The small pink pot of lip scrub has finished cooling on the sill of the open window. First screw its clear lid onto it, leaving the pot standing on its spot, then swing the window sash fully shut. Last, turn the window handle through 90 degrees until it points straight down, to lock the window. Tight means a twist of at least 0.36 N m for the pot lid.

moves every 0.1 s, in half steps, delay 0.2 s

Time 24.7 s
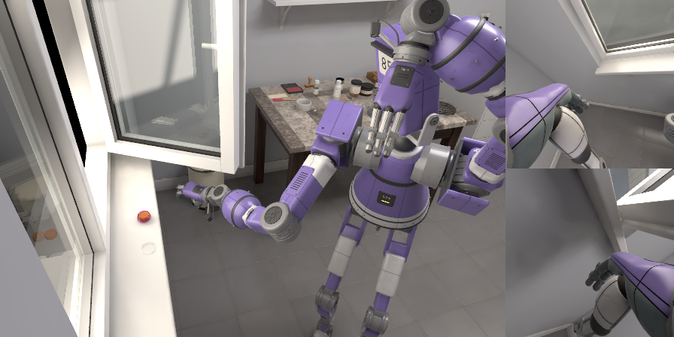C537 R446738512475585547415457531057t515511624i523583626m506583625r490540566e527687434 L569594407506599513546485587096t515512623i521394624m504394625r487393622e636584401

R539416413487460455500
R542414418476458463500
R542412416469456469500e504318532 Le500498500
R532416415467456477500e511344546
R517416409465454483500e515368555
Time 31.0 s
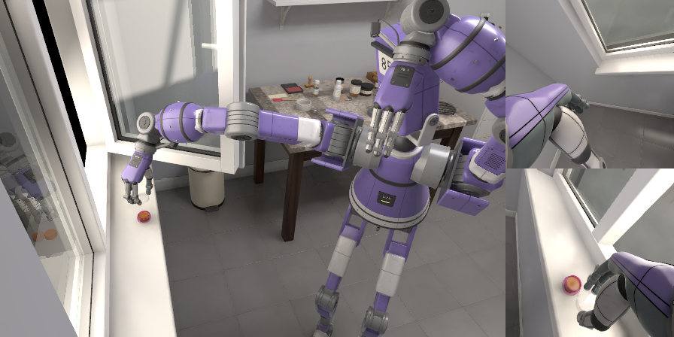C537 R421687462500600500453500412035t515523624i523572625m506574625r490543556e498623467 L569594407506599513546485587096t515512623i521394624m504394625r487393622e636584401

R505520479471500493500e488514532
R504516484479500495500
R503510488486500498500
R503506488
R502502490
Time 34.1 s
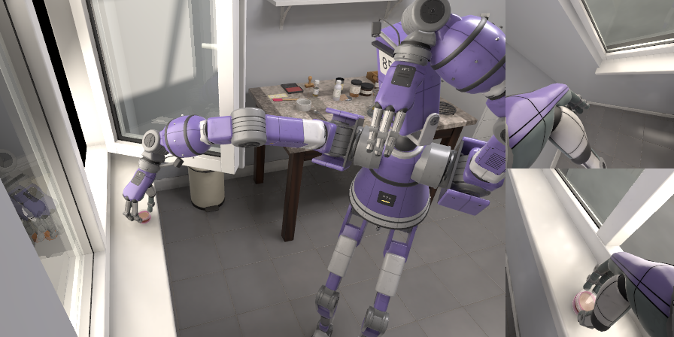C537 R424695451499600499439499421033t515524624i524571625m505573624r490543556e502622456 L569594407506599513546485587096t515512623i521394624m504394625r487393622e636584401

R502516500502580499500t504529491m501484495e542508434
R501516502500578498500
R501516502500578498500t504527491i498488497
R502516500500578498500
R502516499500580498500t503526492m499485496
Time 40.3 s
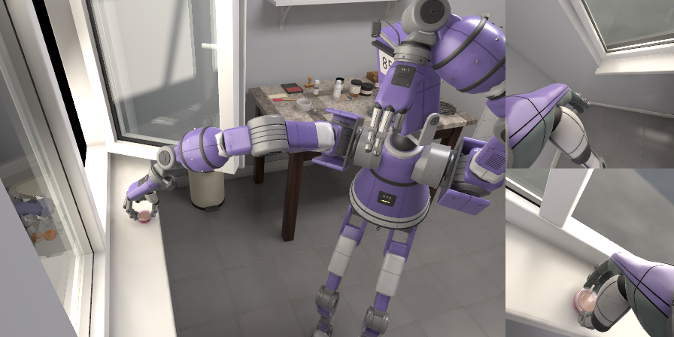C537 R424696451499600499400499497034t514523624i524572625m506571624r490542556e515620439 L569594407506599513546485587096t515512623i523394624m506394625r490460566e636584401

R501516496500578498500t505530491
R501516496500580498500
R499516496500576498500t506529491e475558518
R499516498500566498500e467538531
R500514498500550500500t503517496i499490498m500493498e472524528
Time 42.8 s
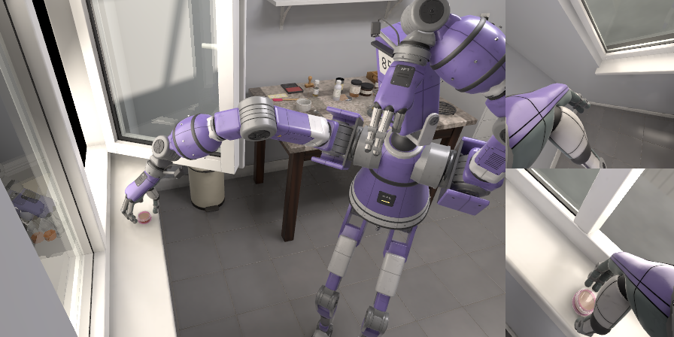C537 R424695450500600500420500439051t515514624i524580625m506580625r490540566e506615456 L569594407506599513546485587096t515512623i523395624m506394625r490460566e636584401

R501502502500476500500t501516497i499493499m500493498r500500498 L454596511549502517500t500487500i501510500m500512500e503564424
R502502500t503528491i499487496m499489495r500500497 L449610516557498519500t500488500i500504500m500512500
Rt503533489i499482496m499484494r500500497 L450612518560494517500t500494500i500504500m500505500
R500506502t503530489i498482495r500500497 L447616522563492518500t500495500i500504500m500505500
R500510502t503532489i498480495m500483494r500500497 L449614522562488518500t500499500i500499500m500501500e504612437
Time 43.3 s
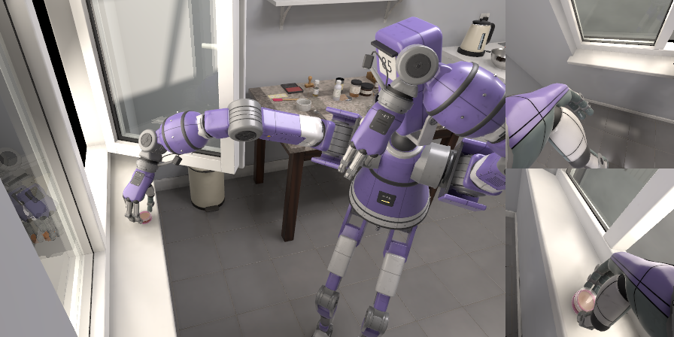C537 R424695451499600499453499412035t515523624i523573625m506572625r490540564e500621464 L558614411495588547551462577067t515494624i524413626m506412625r490460566e636598385

R500514500502514499500t503531489i498481495r500500497 L451614523562486516500t500492500i500502500m500505500r500500499e507614448
R500516502502536499500t503530490i498482496m500485495r500501497 L450618526562486516500t500499500i500502500m500502500r500500501
R500518502500556498500t503526492i498485497m499488496r500501497e526476461 L451616529560484517500t500494500i500504500m500503500r500500499
R500518502500570498500t503523493i498487497m499489497e536476449 L453618531560482517500t500502500i500501500m500499500r500500501
R501516502500576498500r500501498e536486441 L454616536560480517500
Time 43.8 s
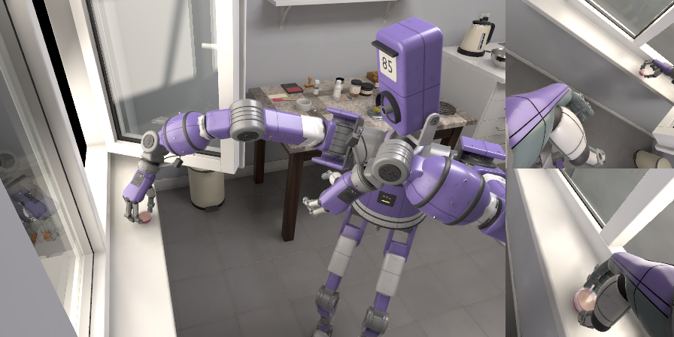C537 R424696450499600500443499418033t514523624i524572625m507571624r490541559e501620461 L544644419477545586553432550055t515487624i524416626m506418625r490460566e637630368

R501516502502576499500t504525493e538500433 L456618536558478517500
R500516502502578499500t504526492m500489497r500501499e539516427 L459620539557474519500
R500516500502578499500t505528492i498486497m500488497r500501499 L462620544555472520500
R500516500500558500500 L475588535540478514500
R500516500500526500500 L488540515517488506500
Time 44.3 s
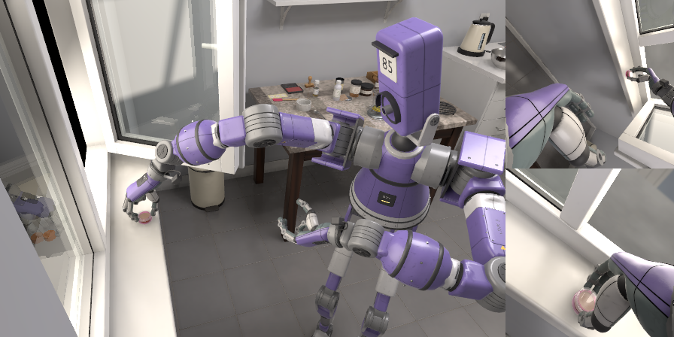C537 R424696450500600499404499473034t514523624i524572625m506571624r490542556e511616446 L531674429456489589559422520057t515489624i524417626m506417625r490460566e638668368

hold
hold
hold
hold
L496502499
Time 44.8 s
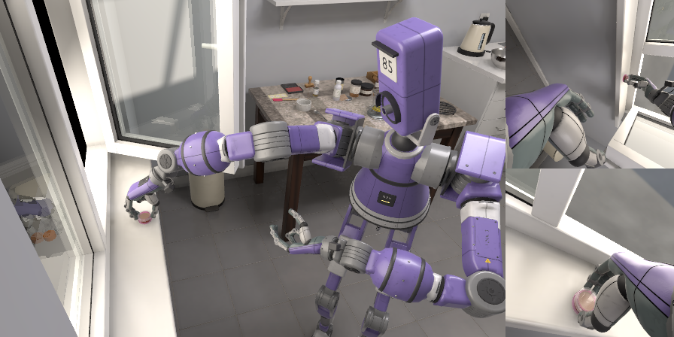C537 R424696450499600500400499498034t514523624i523572625m506571625r490543555e515621438 L528684434449471581563423512057t515489624i524417626m506417625r490460566e639682374

L492504498
hold
hold
hold
R500516500500534498500 L486550521520486509500
R500516500500566498500t504527492i499487497m500489497 L477598544539472516500e499608570
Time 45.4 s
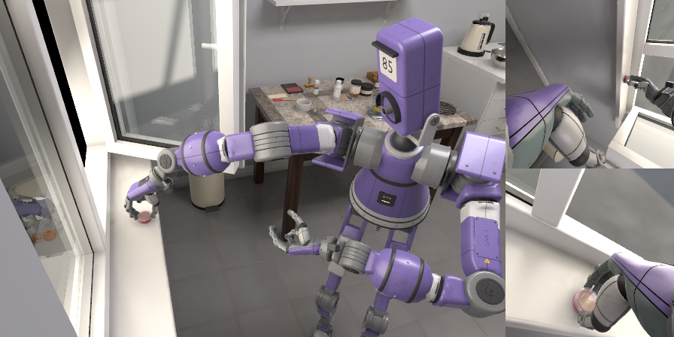C537 R424696450499600500400499498034t514523624i523572625m506571625r490543555e515621438 L528685433449471581563423512057t515489624i524417626m506417625r490460566e638682374

R500516498500576498500 L476616554543466519500e487598577
R499516498500576498500 L478610552535466517500e476576577
R499516498500578498500 L486612554530466518500e474578593
R499516498500578500500 L489616551527466517500
R499516498500570500500 L494590546519474513500
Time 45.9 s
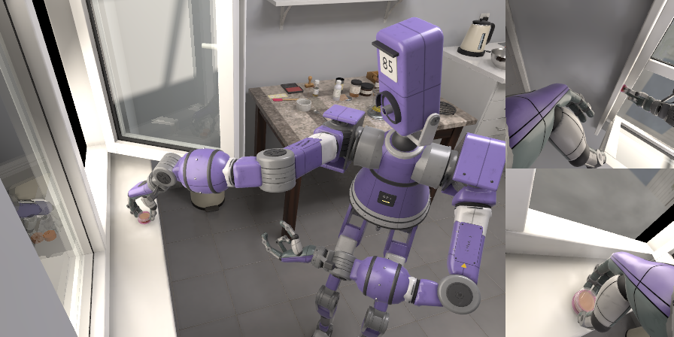C537 R424696450499600500412500548034t514522624i524572625m506571625r490543555e519638428 L523705443439444556571430506057t515489624i524417626m506417625r490460566e635701389

R498516500500556498500 L498564539512482509500
R500516500500534498500 L501534521505490505500
Rt505526493m499489497 L500514508502496500500
hold
hold
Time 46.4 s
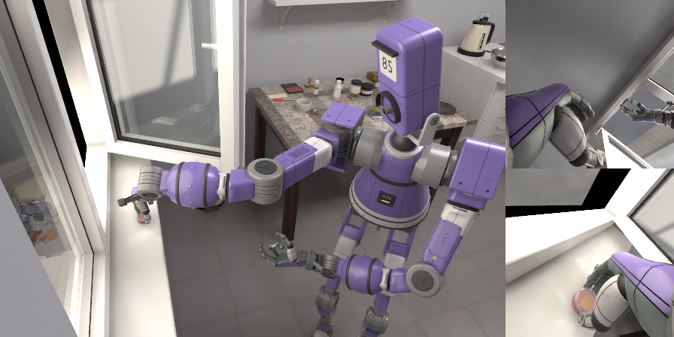C537 R424696450499600500450499586034t514523624i524572625m507571625r490543555e513648433 L522725452438429533577438512057t515489624i524417626m506417625r490460566e630715410

hold
L498500500
R500512500
R500508500
R506492501497502495500t506532489i498483496m500487496
R514468502496500491500t506534488m500486495e502468499
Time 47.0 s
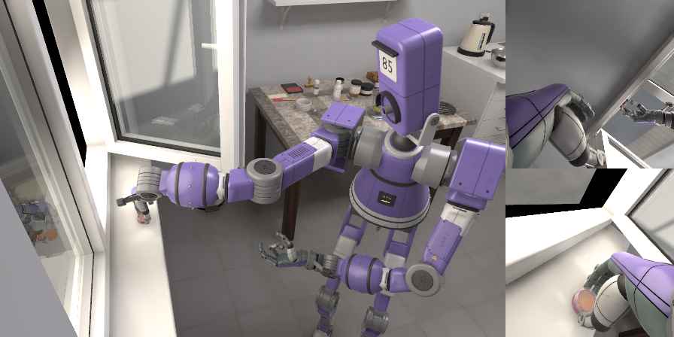C537 R424696450499600500451499587034t514522624i524572625m506571625r490543555e512648434 L522725452437429533577437512057t515489624i524417626m506417625r490460566e630715410

R534452505493500488500i498482495e516454487
R566454509490500483500i498481495e537450470
R586470510490500481500e552458459
R595488510491500479500e555464460
R594498512491500479500e550470467
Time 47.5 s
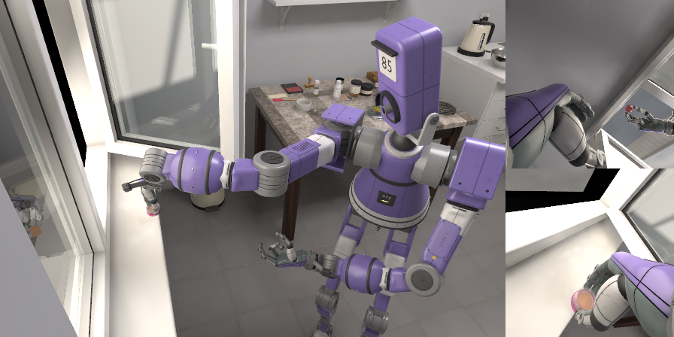C537 R435687451510599493451511587033t517523624i524572625m506571625r490543555e516640430 L522725452437429533577437512057t515489624i524417626m506417625r490460566e630715410

R594502512491500479500t502533488e546468474
R598508513489500479500e548450483 Le500500500
R596510512489500479500e547428495
R596514512491500477500e539420508
R594516512491498479500e535420517
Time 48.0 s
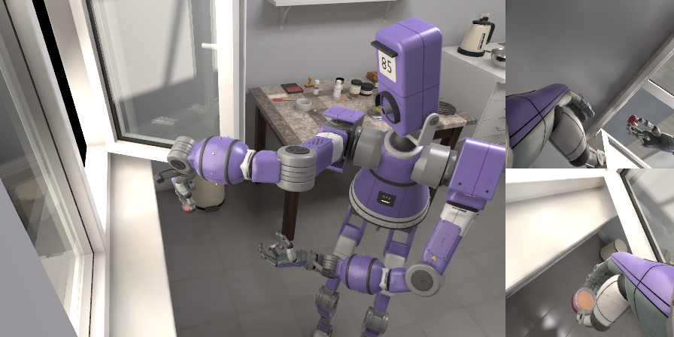C537 R461687454528595483455528585033t516523624i524572625m506571625r490543555e531629422 L521725452437429533577437512057t515489624i524417626m506417625r490460566e630715410

R592520511489498479500e529422526
R592524511489500479500e520426534
R590530511491500479500e508432543
R588538510491500479500e498438549
R582548509489500479500e483462541
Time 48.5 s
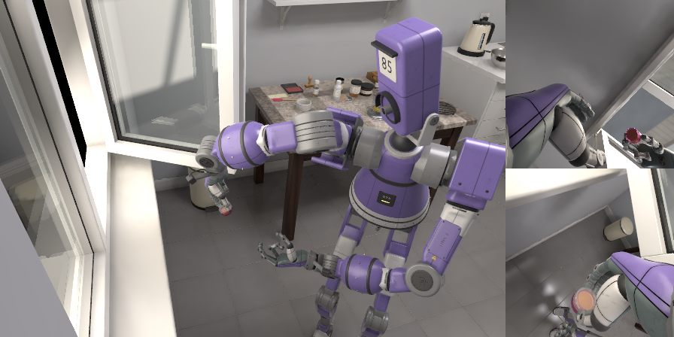C537 R488692457546585475461545581033t516523624i524572625m506571625r490543555e539607428 L522725452437429533577437512057t515489624i524417626m506417625r490460566e630715410

R572560508489500479500e477506509
R554566507490500481500e473538483
R528558505493500486500e470544482
R510538502496500493500t501533488e472528495
R501518502e487510501
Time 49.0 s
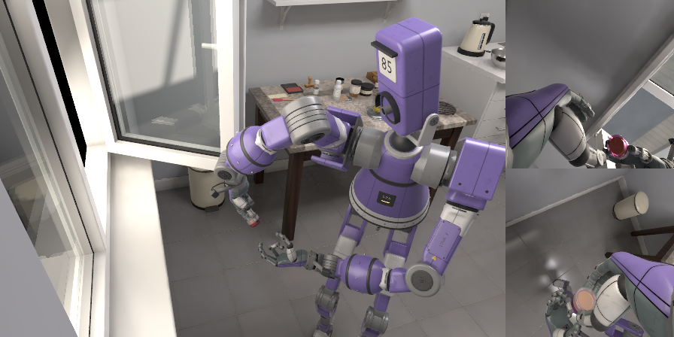C537 R507706459561573467471558576033t516523624i524572625m506571625r490543555e535603433 L521725452437429533577437512057t515489624i524417626m506417625r490460566e630715410

hold
hold
hold
hold
L491490504
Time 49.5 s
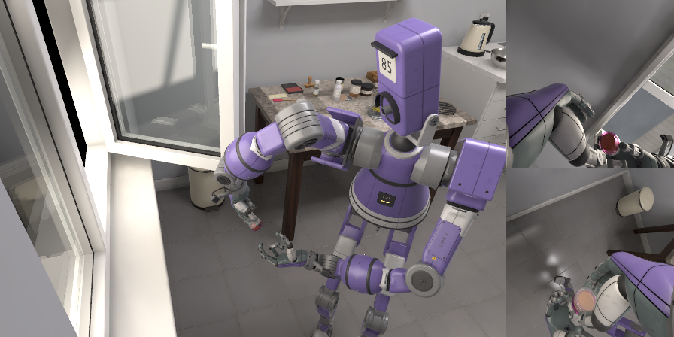C537 R508710459562571466472560575033t514523624i524572625m506571625r490543555e532607433 L521725452437429533577437512057t515489624i524417626m506417625r490460566e630715410

Rt505533488 L481478510
L473468516500500502500
L468464519t500497500i500502500m500503500e489504526
L469466517t500492500i500508500m500508500e496510532
L474470514t500488500i500512500m500512500e496510530
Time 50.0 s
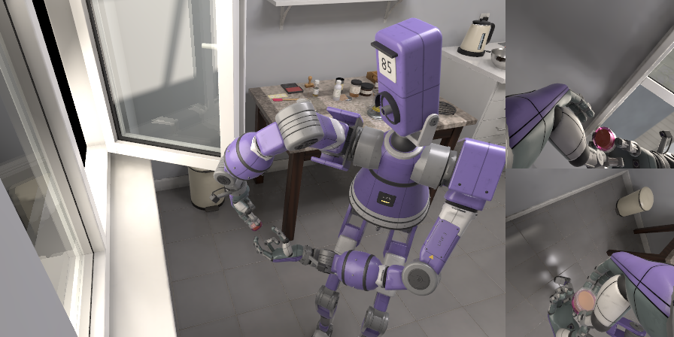C537 R508710459562571466472560575033t514523624i524572625m506571625r490543555e532607433 L517720455438429533577438512057t515489624i524417626m506417625r490460566e628715412

L483480508t500489500i500512500m500512500e497506520
L488486505t500490500i500512500m500512500
R500500498 L493492504t500500499i500502500m500501500
L497492503500500500500t501489497i499506498m500505498r500500498
Lt502475492i498512496m500510495r500500497
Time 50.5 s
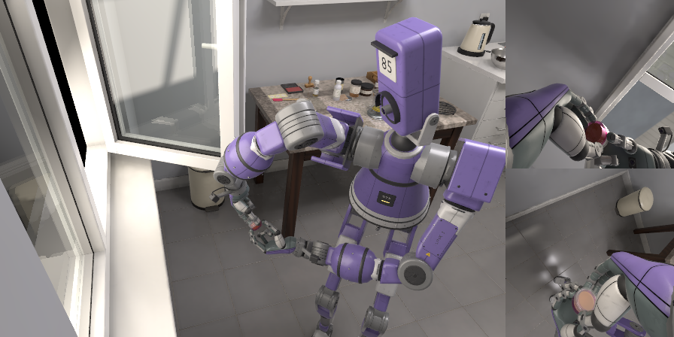C537 R508710459562571466472560575033t514523624i524572625m506571625r490543555e532606433 L512715457437429533577437512032t515477625i524430626m506431626r490460566e627717418

Lt503467488i498517494m499515493r500500497
Lt503469489r500500497
Lt503468489i497519495m500518494r500500497
Lm500518494r500500497
Lt503468488r500500497
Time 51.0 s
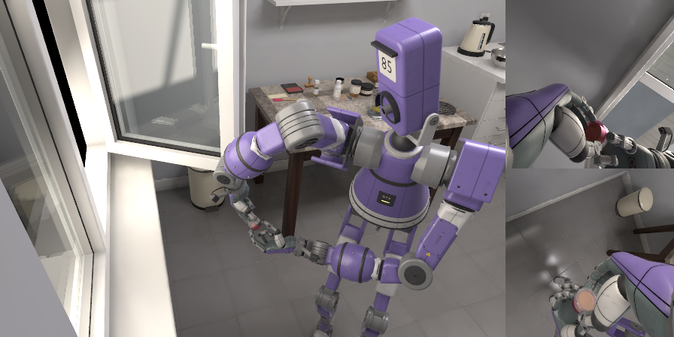C537 R508710459562571467472560575033t514523624i524572625m506571625r490543555e532606433 L512715457437430533577437512030t515475624i524430625m506430625r490460562e627717418

hold
Rt506533488i497481494 Lr500499497
R502504499500500498500
R502504499507506496500
R503502497512516493500 Lr500499499
R503502497517522490500
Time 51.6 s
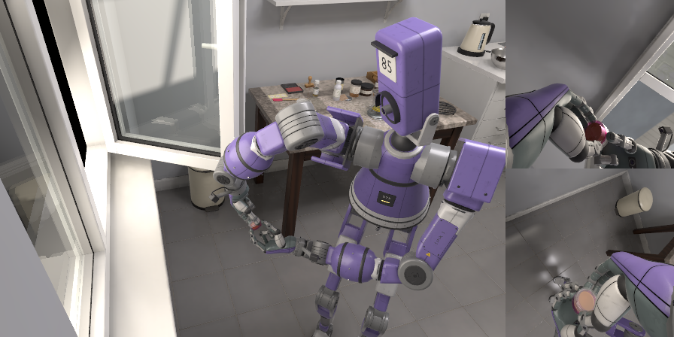C537 R508710459562571467473559576033t514523624i523572625m506571625r490543555e532607433 L512715457437430533577437512030t515475624i524430626m506430625r490459557e627717418

R502504499522524487500
R500504498522526487500 Li498520494r500499499
R502504499522526487500t508534488e491534487
R502504499524526487500
R502504500524528487500 Lt499468488m500515493
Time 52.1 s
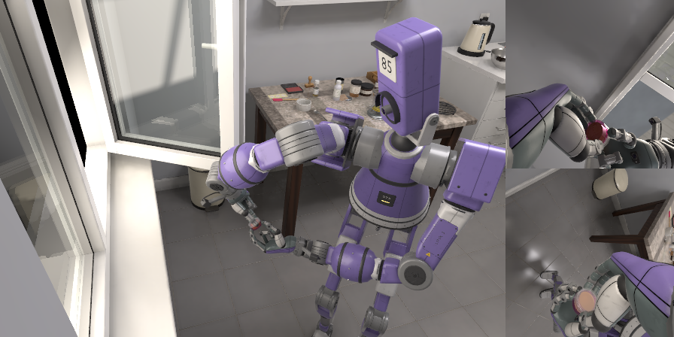C537 R507709459562571467494546588033t512523624i524571625m506571625r490543555e532615427 L512715458437430533577437512029t518475624i524429626m505432625r490457556e627717418

R502504500524528487500
R502504500524528486500t511535487i497483495 Lt497469488m500514494
R502504500524528486500e482532499
R502506500522526487500
R502506500521524489500 Lt495469488
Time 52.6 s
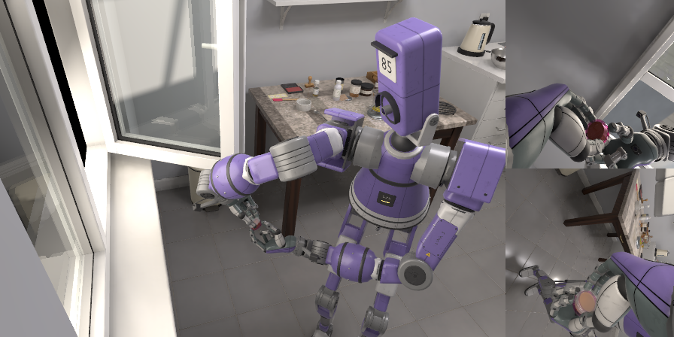C537 R507709459562571467521526594033t510523624i523571625m507571625r490543555e529624425 L512715458437430533577437511028t519474624i524429626m505434624r490457556e627717418

R504504501519520490500t515535487
R504504501512512493500
Lt493469488m501512495
R504504501502504499500t517536487
hold
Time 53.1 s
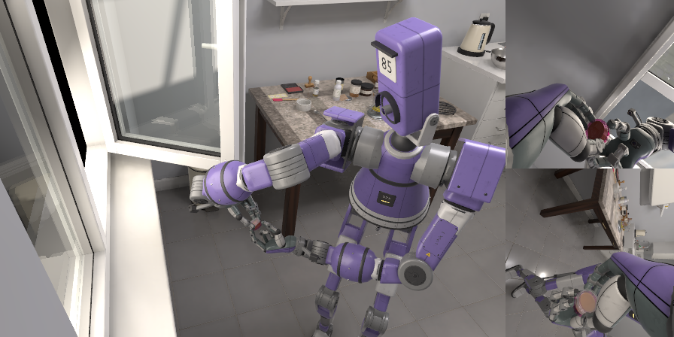C537 R507710458562571467536511593033t509522623i523570624m507571625r490543555e525630425 L512715458437430533577437511028t520474624i523429626m505434624r490457556e627717418

R504504501500500500500t518536487 Lt494476493i499516496m500509497
R503504503490488506500 Lt497492498i500506499m500503499
R503504503479476511500e514466502 Lt500501500i500499500m500499500
R504504501471468515500 Lt500501500
R502502500469466517500m499489497 Lt499502500i500500499m500499500
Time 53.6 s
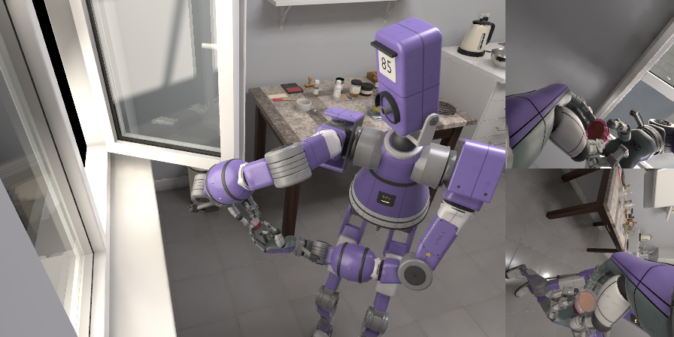C537 R507710459562571467530518594034t514522624i523570624m506570624r490543555e526629425 L512715458437430533577437511030t520475624i523427626m505433625r490457556e627717418

R502502500476470514500 Lt500503500i500501500m500499500
R502504500483478510500t501537487m500493498 Lt499506500i500498500m500495500r500501502
R500504500490488506500t498536487 L498496500t497511501i501492500m501487500r500501505
Lt496512501i501490499m502484500r500503506
Rt496534487i500480495m500491496 L502504499i501491499m502486499r500502506
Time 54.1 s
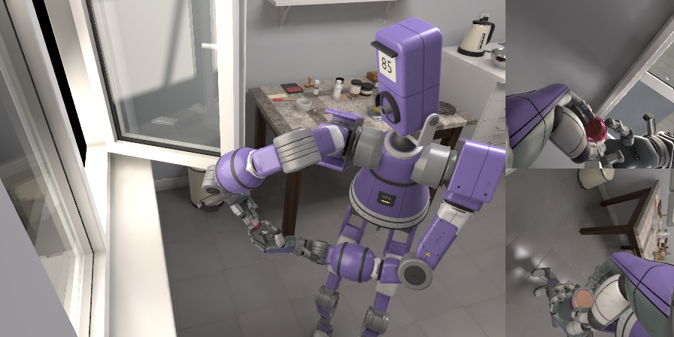C537 R508710459562571466502541591032t525523624i521572625m505567624r490543555e531619426 L512714458437429533577437512041t520480624i523421626m505427625r490458557e627717419

R500498502 L507510498t498504500i500499500m501496500r500501505
R493490504t496533487m500489496 L514518493i500503500m500502500
R488482507500498502500t496529490i499482496m501490497 L521526489m500504501r500500502
R487466503500496506500t496523493i499485497m501492498e510468511 L531536483t499500500i500502500
R486448498503494511500t496515496i499489498m501495499r500501498e522444518 L538542479
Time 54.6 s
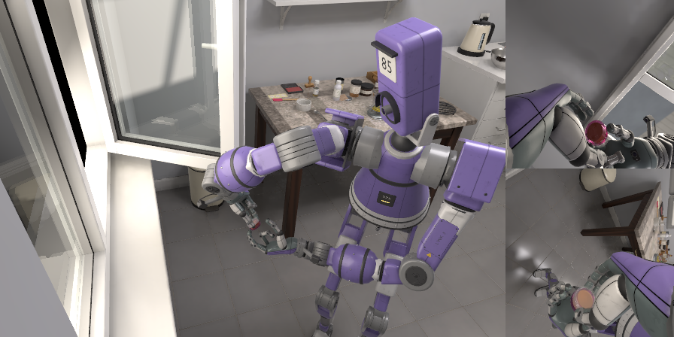C537 R507709459562571467501541591033t520524624i523574625m505570625r490543555e531618426 L514716457437429533577438512061t516490625i524415625m507414625r490460565e627717418

R470434495506492516500t497506499i499493499m500498499e524434527 L545550476
R448432493507492520500t499505499i499495499r500501500e520444528 L548552473
R428440490507490522500t501509498i499492498m500495498r500500501e510470517 L548532467501500502500
R419454488507490520500t502515496i499490498m500493498e499496504 L547508460502500507500
R415466487507490520500t502521495i499488498m500491498r500499501e490518491 L556496450504500509500
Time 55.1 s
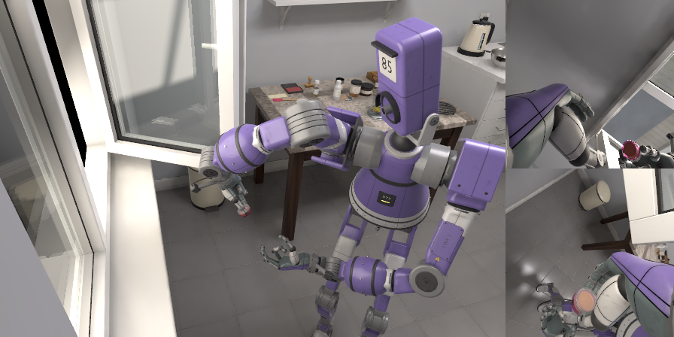C537 R497693459553581474490537592036t514522624i523573625m506572626r490544554e535605432 L525729450437429533577437512059t515490625i524416625m507416625r490460566e634717412

R412476488507490520500t502524493i499487497m500490497e486536482 L569494441505500512500
R408480487507490522500t502525493i499486497e481552477 L577494433507500512500
R408486487507490522500t502523494e476554481 L575494432507500512500
R408490487507490522500t502522494i498487497 L573494434505500512500
R406494488505490522500t502521494i498488497m499491497 L575492432505500512500
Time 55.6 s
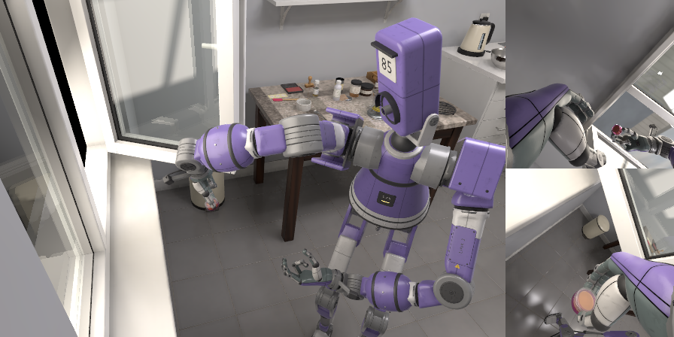C537 R472686456538591484474527593034t515523624i524572625m507571625r490543555e533611429 L543727435444423529582444509059t515490625i524416625m507416625r490460566e646714401

R406496488504490524500t502520495m499492498e465548501 L574492434507500514500
R406500488506490524500t502519495i499489498e461548507 L572494436507500514500
R406504487507490522500m500493498e459542516 L559496447506500510500
R406508488507490522500e456548520 L542496463502500507500
R407518491506490524500t502518496e458560520 L521498483
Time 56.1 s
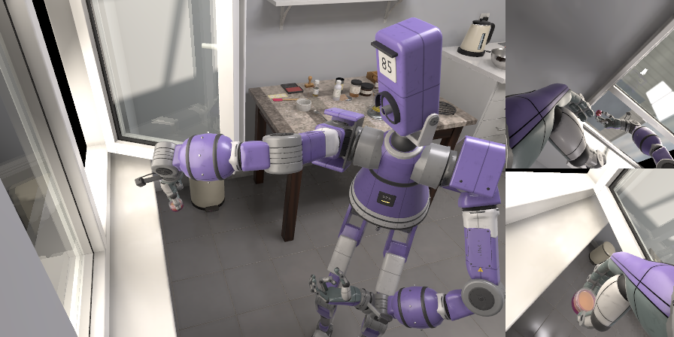C537 R446685452520598493461514591034t515523624i524572625m506571626r490543555e523623430 L563725417452416525588453507059t515490625i524416625m507416625r490460566e660708392

R416530491505490522500e459560525 L505502495501500502500
R440536491503492519500e476544514
R468538496502494515500e492530500
R490532498e501520494
R498520500
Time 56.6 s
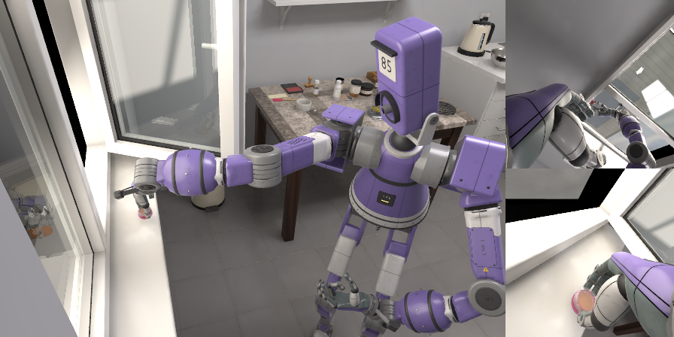C537 R425691450502600500452501588034t515522624i524572625m506571626r490543555e512637435 L567725413455414524589455506059t515490625i524416625m507416625r490460566e663706391

R500514500500500502500
R500512502t502517496i498490498
Rm500494498
R500506500t502518496 L500500500
Rm500493498
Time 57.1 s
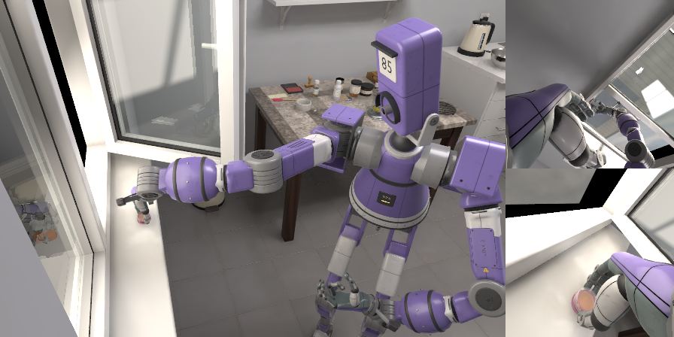C537 R424696450499600500451500587035t515522624i523572625m506571625r490543555e512641434 L568725413455414524589455506059t515490625i524416625m507416625r490460566e663706390

Rt501519495i499489497
Rt501520495
hold
Rt502521495i499488498m500492498 L502500500
Rt502522494
hold
Ri499488497 L500498500
Rt502521494
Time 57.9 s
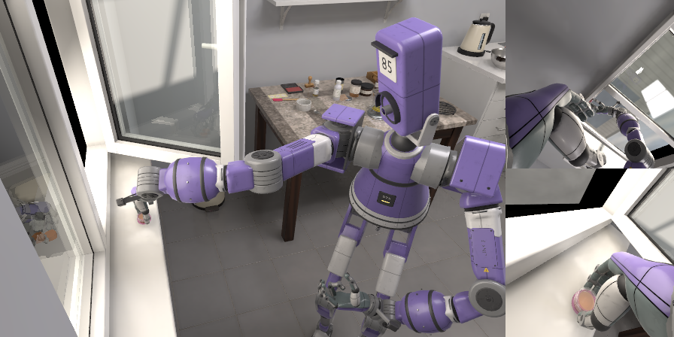C537 R424696450499600500451500587034t515523624i523572625m506571625r490543555e512641434 L568725413455414524589455506059t515490625i524416625m507416625r490460566e663706390

hold
Rt501510498i499494499m500496499
R500502502t500500501i500500501m500499500
Rt500499500i500501500m500501500
R500502500t500499500i500502500m500502500
Rt500499500i500502500m500503500
R500500500t500498500i500503500m500503500
Rt500492500i500508500m500508500r500499504
Rt500491500m500508500r500499505
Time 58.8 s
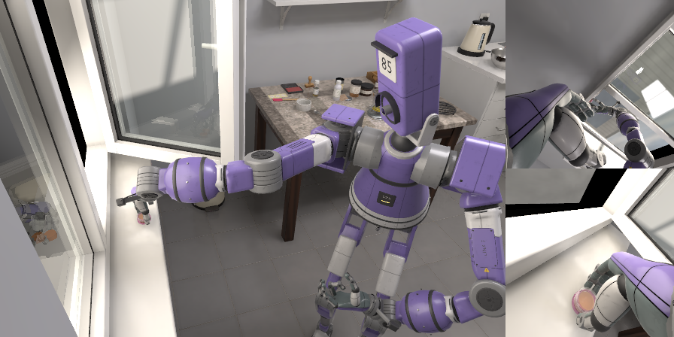C537 R424696450499600500451500587040t515520625i523575626m506574625r490543555e512641434 L568724413455414524589455506059t515490625i524416625m507416625r490460566e663706390

Rm500506500r500499506
Rt500497500r500499505
Rr500499505
R500498500
R500492500r500499502
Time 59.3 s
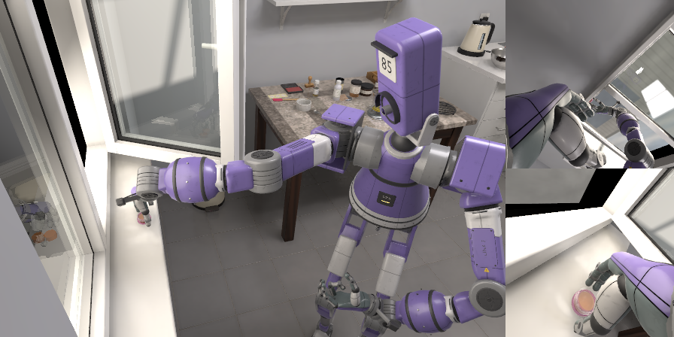C537 R424696450499600500451500587057t515511625i524582625m506582625r490541563e512641434 L568724413455414524589455506059t515490625i524416625m507416625r490460566e663706390

R500484500
R500474500
R506464501
R516458504
R527476515499506498500t500505500i500495500m500495500e520472486
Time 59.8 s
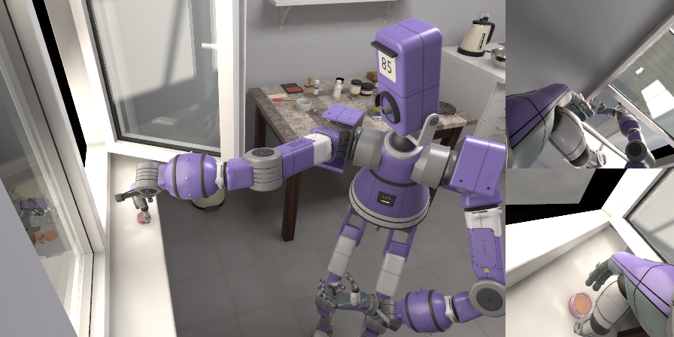C537 R424691450499600500451500587057t515510625i524582625m506582625r490540566e512639435 L568724413455414524589455506059t515490625i524416625m507416625r490460566e663706390

R538510530496518493500e512480493
R552540548491530487500t500505500i500495500m500495500e510494494
R572556559489538485500t500499500i500499500m501500500e507504489
R587562563489544485500t501506499i500497499m500497499r500500499e512506486
R594564561489546485500t500502500i500499500m500499500r500500501e511506488
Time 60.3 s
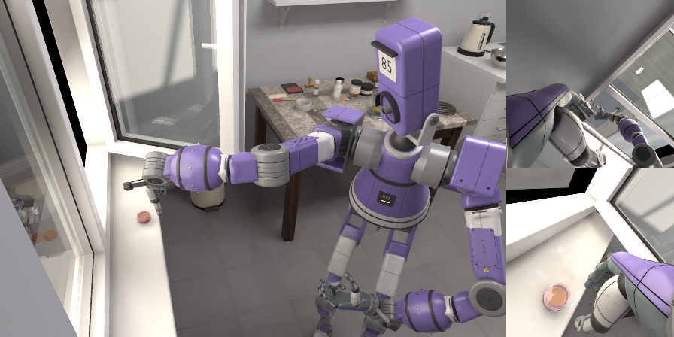C537 R435692458505600494466507594047t515515625i523577626m506577625r490540566e516634432 L568724413455414524589455506059t515490625i524416625m507416625r490460566e663706390

R595564557491544487500t500504500i500497500m500497500r500501500e511502490
R594568551494542490500t501510498i500494499m500494499r500501498e511510488
R591574550497540495500t500499500i501500500m500501500r499500500e509520488
R582582552499536504500t500497500i500503500m500502500r500499501e510532486
R564588556505530514500m500503501e507542487
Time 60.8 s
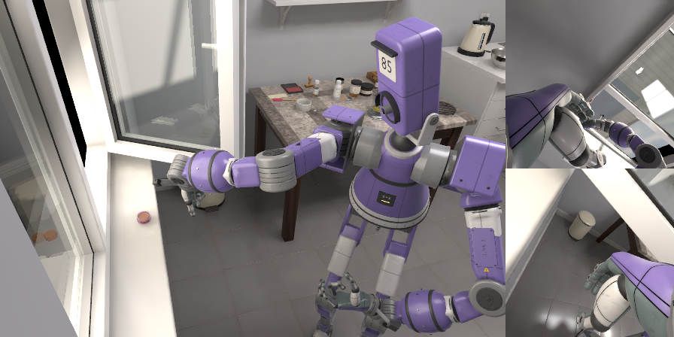C537 R461711473511598482508517598034t516523623i523572625m506572624r490541565e520635428 L568724413455414524589455506059t515490625i524416625m507416625r490460566e663706390

R544596563510526525500e507556489
R523600572517520539500e509570490
R501596579522512551500e505580497
R485580583525508554500e500580506
R479562583525508554500e496576516 L500500500
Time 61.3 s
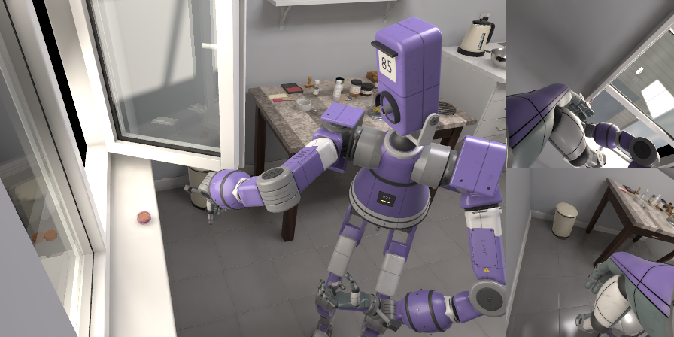C537 R472736491483598490528515595043t515518624i523576625m506576625r490540566e522648425 L568725413455414524589455506059t515490625i524416625m507416625r490460566e663706390

R478546585524510552500e497580522
R482528588523512547500e509594523
R483516599523512547500
R481502607521512547500
R473488613519508548500
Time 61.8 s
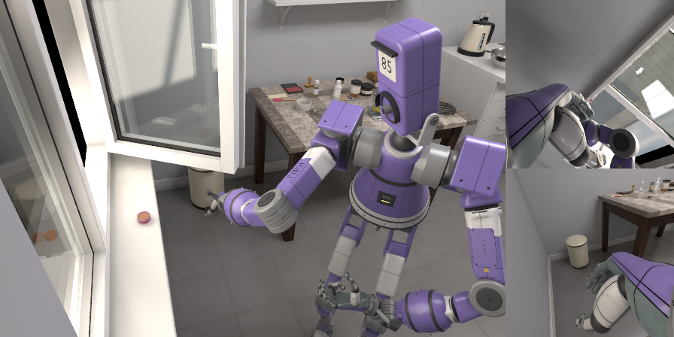C537 R466749516440579514532507595043t515518624i523576625m506576625r490540566e522671430 L568725413455414524589455506059t515490625i524416625m507416625r490460566e663706390

R466472609517500546500
R463454606518490544500
R461436597518482544500
R464422584521476540500
R474408572524472537500
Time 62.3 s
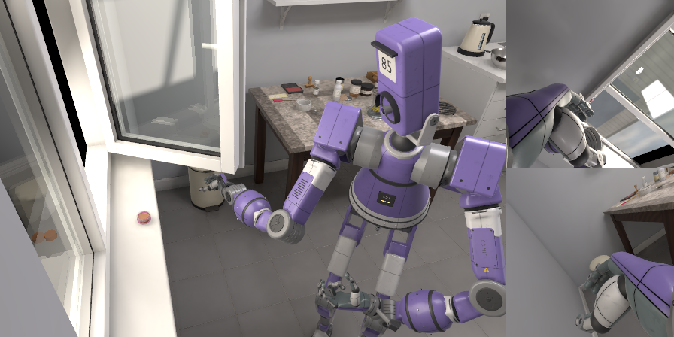C537 R457740546413543526530504595043t515518624i523576625m506576625r490540566e533705448 L568725413455414524589455506059t515490625i524416625m507416625r490460566e663706390

R481396557528470536500
R490390541531468533500
R497386528531468531500
R504380517533470533500
R508378508533470533500
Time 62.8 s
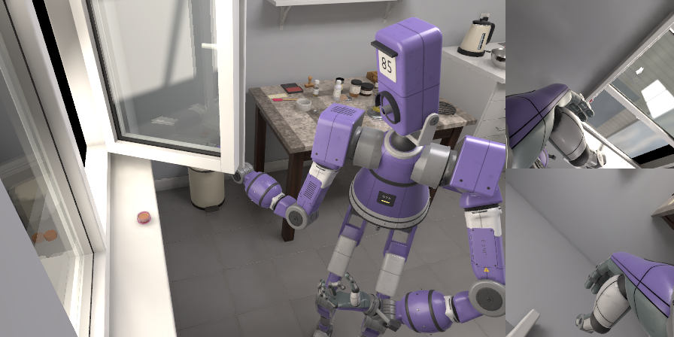C537 R451711562400507507506485599043t515518624i523576625m506576625r490540566e551724484 L568725413455414524589455506059t515490625i524416625m507416625r490460566e663706390

R513378499535470532500
R517378492535470532500
R520380487533470533500
R521380483533470533500e512454592
R524382479533470533500e500450582
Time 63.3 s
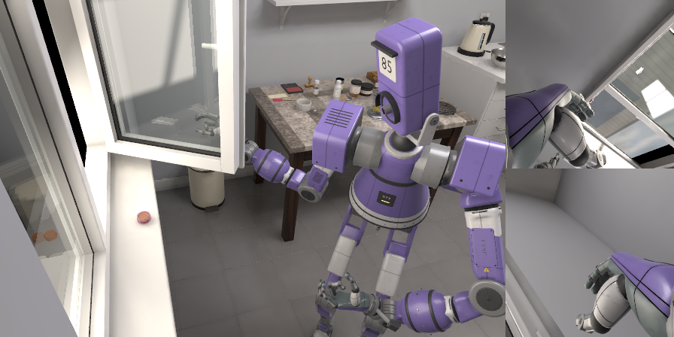C537 R454676562405479477488454588043t515518624i523576625m506576625r490540566e565720518 L568725413455414524589455506059t515490625i524416625m507416625r490460566e663706390

R524380477531470533500e491446576
R527382476531470533500e480442569
R527384474530472535500
R525384473528472534500
R526384471527472534500
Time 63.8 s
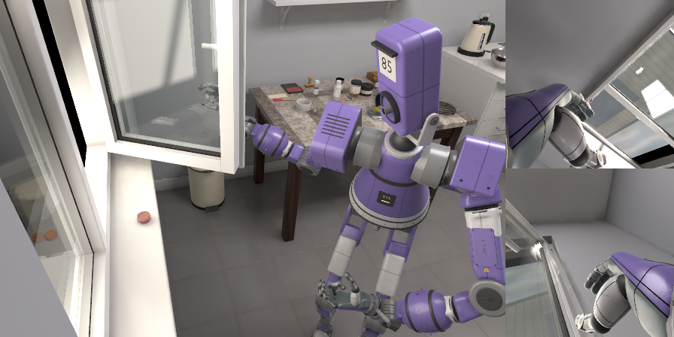C537 R462643554426465443485426565043t515518624i523576625m506576625r490540566e565706540 L568725413455414524589455506059t515490625i524416625m507416625r490460566e663706390

R529380468526472536500
R531386469524472537500
R532386463524470537500
R530400462518472534500
R527424468514478526500
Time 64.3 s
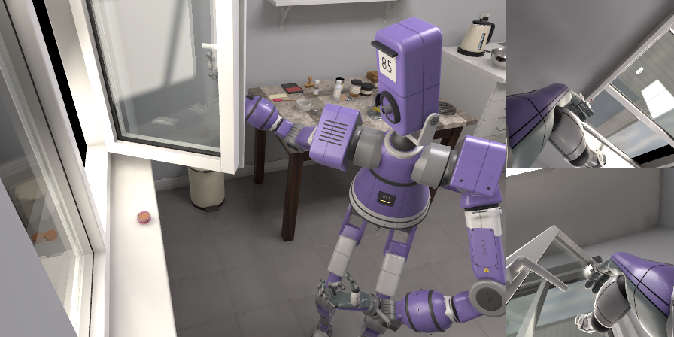C537 R471611545457463417499409542043t515518624i523576625m506576625r490540566e552688553 L568725413455414524589455506059t515490625i524416625m507416625r490460566e663706390

R518454478508486517500
R506482491502494507500
hold
hold
R500500500500500500500
